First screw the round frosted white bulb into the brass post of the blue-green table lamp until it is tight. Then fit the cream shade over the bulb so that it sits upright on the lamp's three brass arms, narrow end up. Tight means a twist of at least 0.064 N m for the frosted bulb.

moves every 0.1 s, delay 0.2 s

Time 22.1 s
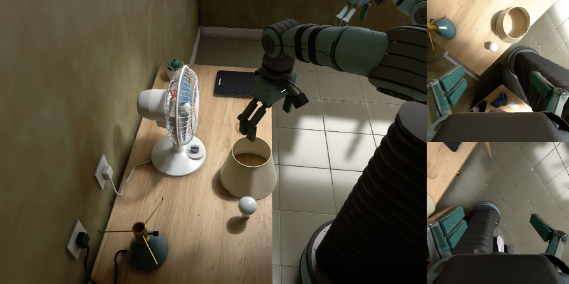C550 R628669530500600500577500563120e664631486 L535648389500600500577500563120e569570344

hold
L499499499
L494497497502503500500
L487495494505507500500
L479493488508511500500
L472492481511514501500
R500499499 L469496474513517501500
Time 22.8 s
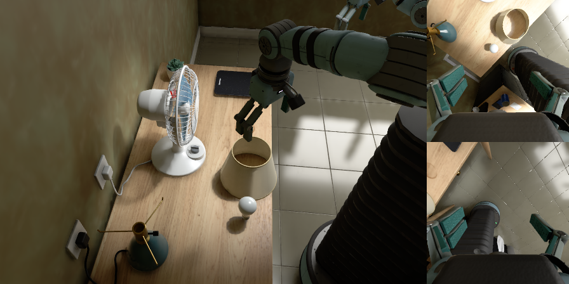C550 R628669530500600500577500563120e664630486 L532647387501600505582496558120e568575338

L471503470515520501500
L476512467518523502500
L483522469519525502500
L491533476520526502500
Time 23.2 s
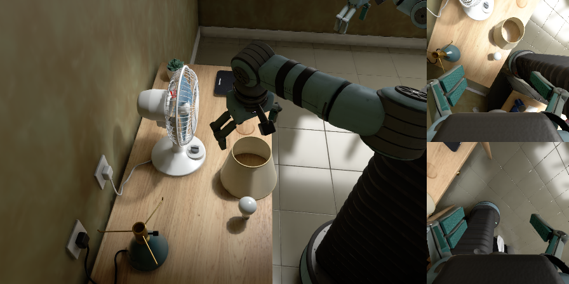C550 R628669530500600500577500563120e664630486 L519646376504596528594487531120e567594325

L500540484522526502500
L509543494522525502500
L515542504521523502500
L517537511520519503500
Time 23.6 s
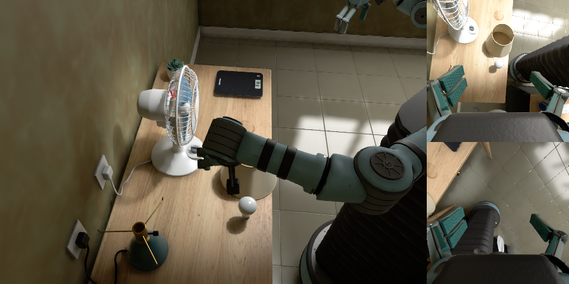C550 R628669530500600500577500563120e664631486 L517660366518582555598486488120e565618324

L517529513517515503500
L514520511513511502500
L509511507507507501500
L504504503
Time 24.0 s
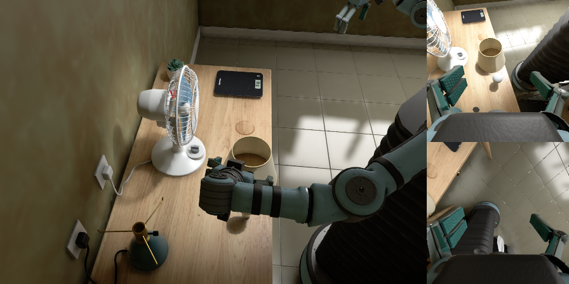C550 R628669530500600500577500563120e664631486 L523674371532564570592498460120e565632330

L501501501500501500500
L500500500500500500500
hold
hold
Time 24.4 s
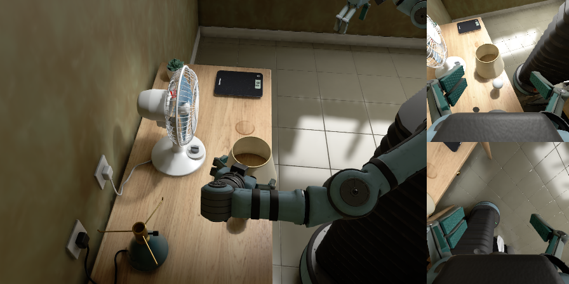C550 R628669530500600500577500563120e664631486 L525676372534561571590500456120e565634331

R500503500 L500502500
R500507500e500508500 L500507500e500507499
R501512500e500514500 L500512500e500513498
R501518500e500520500 L500518500e500519498
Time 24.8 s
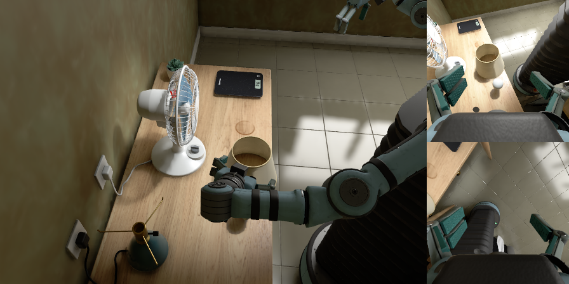C550 R627670530500600500577500563120e664632486 L525677372534561571590500457120e565635331

R500522500e500522500 L500521500e500521500
R500527500e500524499 L500527500e500525502
R500525500e500524500 L500525500e499524502
R500523500e500523500 L500523500e500523501
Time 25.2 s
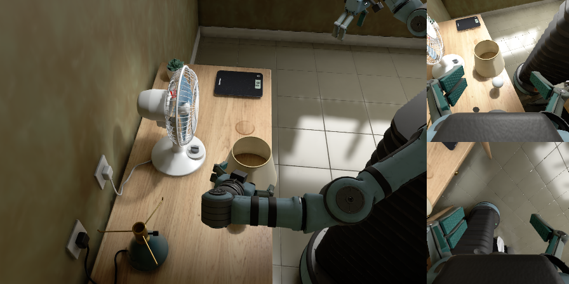C550 R628679530500600500577500563120e664641486 L525686372534561571590500457120e565644331

R500522500e500522500 L500521500e500522500
R501521500e500522500 L500521500e500521500
R501521500e500522500 L500522500e500521500
R500520500e500520500 L500520500e500520499
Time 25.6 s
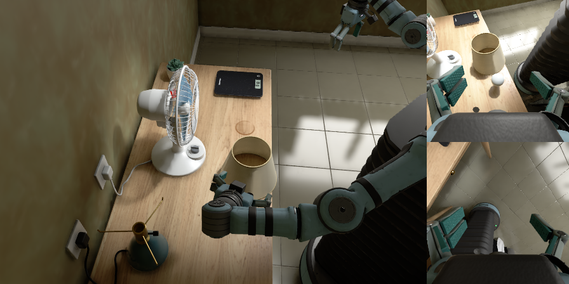C550 R628689530500600500577500563120e664651486 L525696372534561571590500457120e565654332

R500521500e500521500 L501521500e500521499
R500519500e500520500 L500519500e500520499
R500520500e500521500 L500520500e500520500
R500521500e500521500 L500520500e500520500
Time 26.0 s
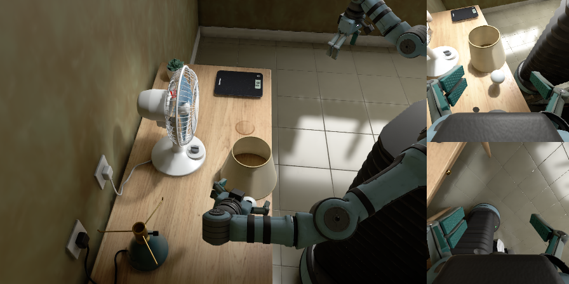C550 R628698530500600500577500563120e664660486 L525705372534561571590500457120e565663332

R501521500e500521500 L501521500e500521500
R501520500e500520500 L500520500e500520500
R500519500e500520500 L500518500e500519499
R500520500e500520500 L500519500e500520499
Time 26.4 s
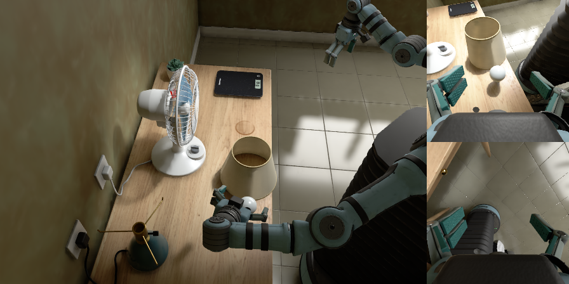C550 R628707530500600500577500563120e664669486 L525714372534561571590500457120e565672332

R500521500e500522500 L500522500e500522500
R500521500e500522500 L500521500e500521500
R500519500e500520500 L501519500e500520498
R500514500e500517501 L500514500e501516497
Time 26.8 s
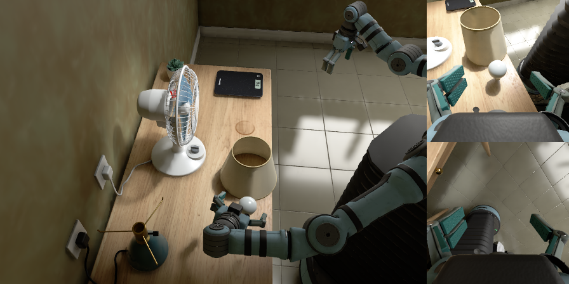C550 R628716530500600500577500563120e664678486 L525723372534561571590500457120e565681332

R501507500e500510501 L500507500e500510498
hold
hold
R500501500 L501501500
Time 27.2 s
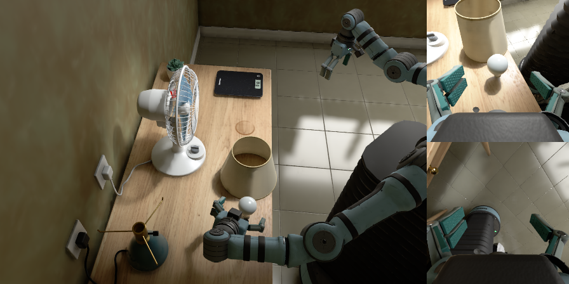C550 R628721530500600500577500563120e664683486 L525728372534562571590500457120e565685331

hold
hold
L503512507500500500482
L507524515500500500470
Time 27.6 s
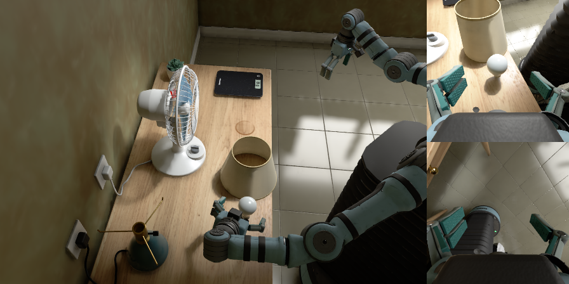C550 R628721530500600500577500563120e664682486 L525728372534561571590500457120e565685331

L509526519
L509522519500500500474
L508516517
L506511513500500501496
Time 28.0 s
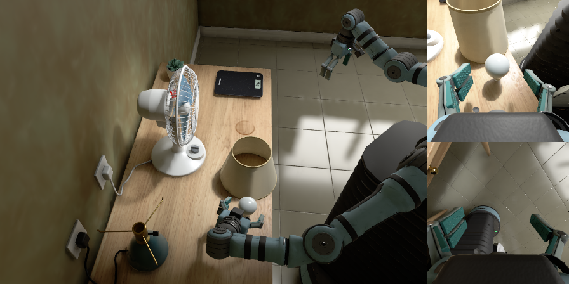C550 R628721530500600500577500563120e664682486 L528736378535561571590500456087e567692331

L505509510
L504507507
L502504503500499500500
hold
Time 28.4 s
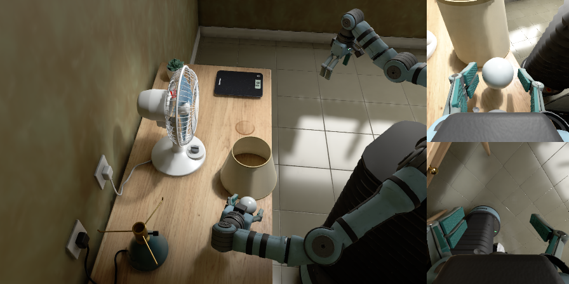C550 R628721530500600500577500563120e664682486 L530741384535562571590500456080e568694331

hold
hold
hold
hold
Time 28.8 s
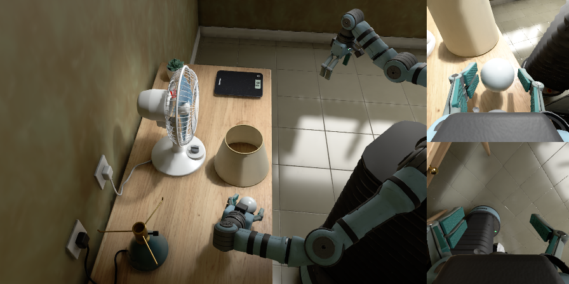C550 R628721530500600500577500563120e664682486 L531742384534562571590500457080e569694331

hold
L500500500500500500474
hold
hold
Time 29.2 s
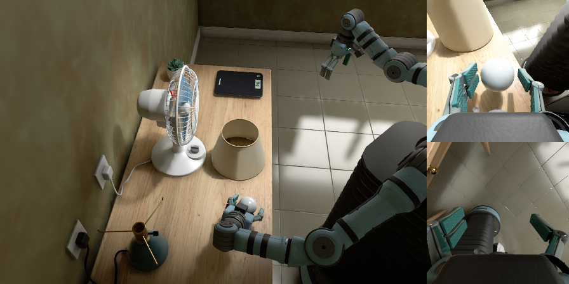C550 R628721530500600500577500563120e664682486 L530742384534562571590500457080e569694331

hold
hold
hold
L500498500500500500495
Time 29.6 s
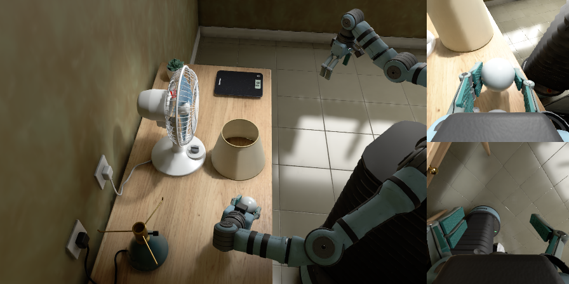C550 R628721530500600500577500563120e664682486 L530742384534562571590500457058e569694331

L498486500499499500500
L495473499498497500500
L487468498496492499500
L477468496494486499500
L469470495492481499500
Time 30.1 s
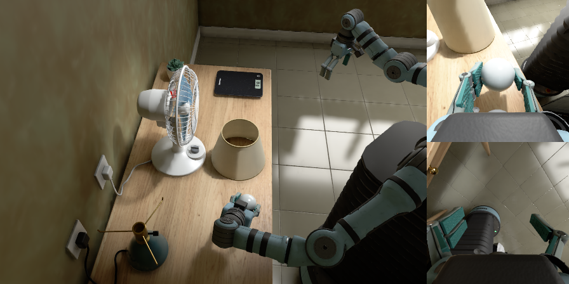C550 R627721530500600500577500563120e664682486 L529735384531564570592499460058e568687327

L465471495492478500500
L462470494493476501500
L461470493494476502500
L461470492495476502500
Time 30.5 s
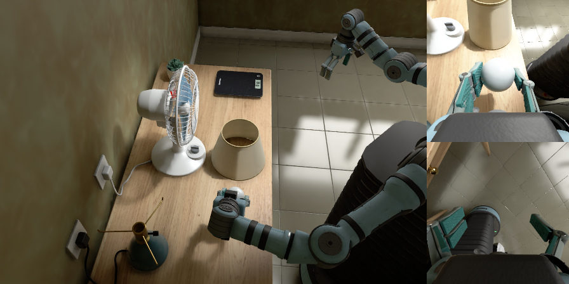C550 R627721530500600500577500563120e664682486 L515722382512572568599494488058e566677325

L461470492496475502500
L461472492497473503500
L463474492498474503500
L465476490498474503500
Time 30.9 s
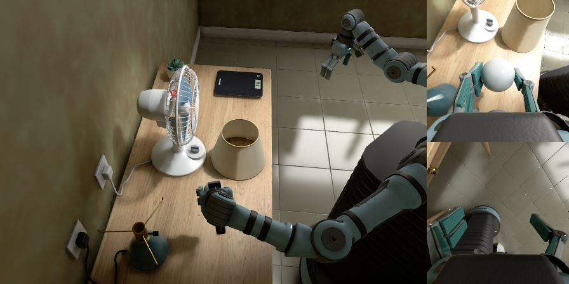C550 R628721530500600500577500563120e664682486 L499709378488577563597496524058e564673327

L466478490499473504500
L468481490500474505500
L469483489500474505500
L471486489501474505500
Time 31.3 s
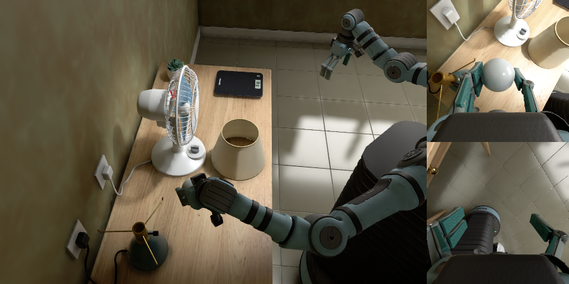C550 R627721530500600500577500563120e664682486 L485699373463577551581501558058e562674331

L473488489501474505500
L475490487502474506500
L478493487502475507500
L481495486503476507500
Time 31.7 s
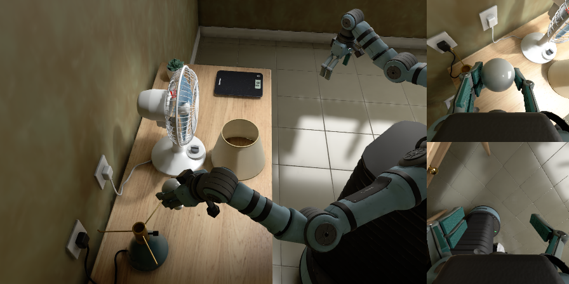C550 R628721530500600500577500563120e664682486 L474693368442574535554503584058e560675335

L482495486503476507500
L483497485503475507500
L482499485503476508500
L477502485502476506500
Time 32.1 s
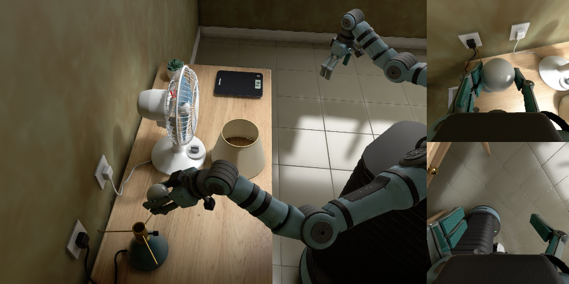C550 R628721530500600500577500563120e664682486 L466691362427567515521502598058e559678338

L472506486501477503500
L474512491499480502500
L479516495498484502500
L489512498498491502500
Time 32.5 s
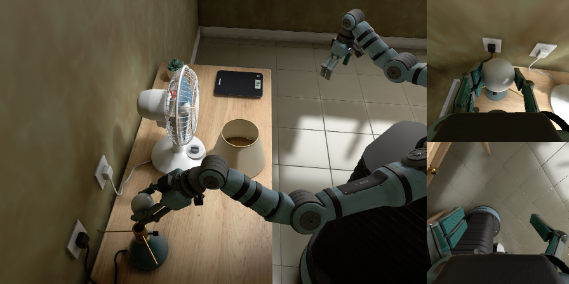C550 R627721530500600500577500563120e664683486 L455693355423563493489498599058e555677355

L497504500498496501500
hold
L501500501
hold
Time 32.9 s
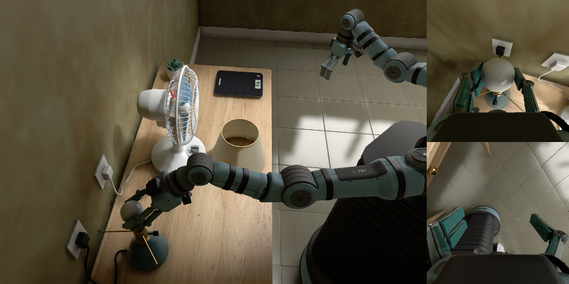C550 R628721530500600500577500563120e664682486 L451697354423561482477500597058e554674361

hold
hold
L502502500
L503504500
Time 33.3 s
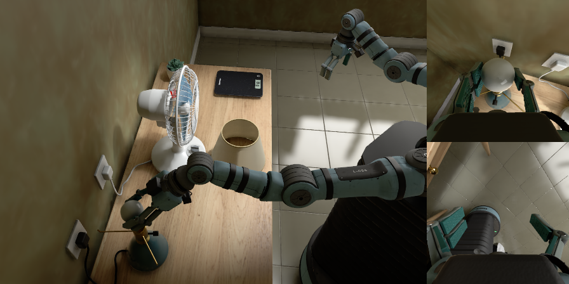C550 R628721530500600500577500563120e664682486 L451697355423561482477500597058e554674361

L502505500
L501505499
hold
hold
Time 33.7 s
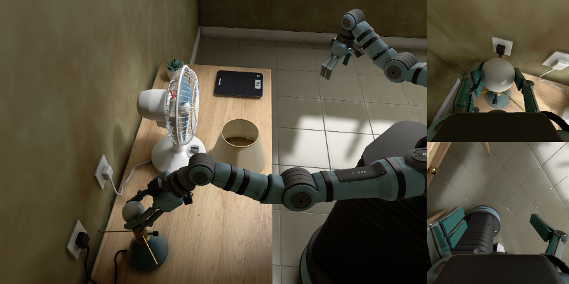C550 R628721530500600500577500563120e664682486 L452699355423561482477500597058e554676360

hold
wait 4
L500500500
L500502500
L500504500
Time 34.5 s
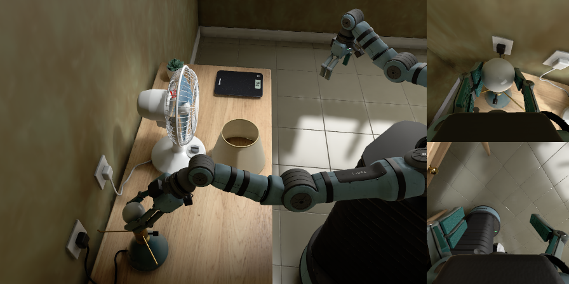C550 R628721530500600500577500563120e664682486 L452699355423561482477500597058e554676360

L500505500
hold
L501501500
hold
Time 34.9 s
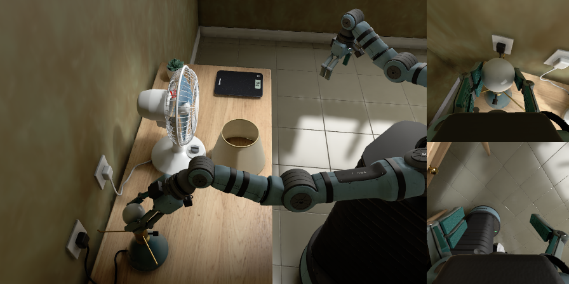C550 R628721530500600500577500563120e664682486 L451701355423561482477500597058e555677360

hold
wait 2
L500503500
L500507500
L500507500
